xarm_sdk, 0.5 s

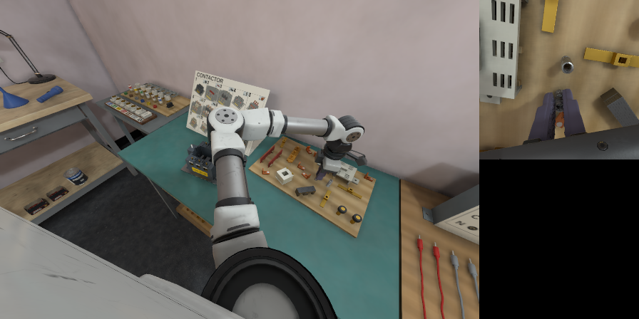R 719 -142 42, 0 0 -100, -100 -4 0, 11. Base. Head 20 47. Camera 245 27 551, 64 23 -73, 34 -94 0
arm.set_servo_cartesian([719.0, -142.2, 41.6, -179.8, 0.1, -87.8])
arm.set_gripper_position(88)
base.move(0.0, 0.0, 0.0)
head.move(19.8, 47.0)

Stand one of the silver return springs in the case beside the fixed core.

arm.set_servo_cartesian([719.1, -142.3, 80.8, -179.8, 0.1, -87.8])
arm.set_gripper_position(51)
base.move(0.0, 0.1, 0.0)
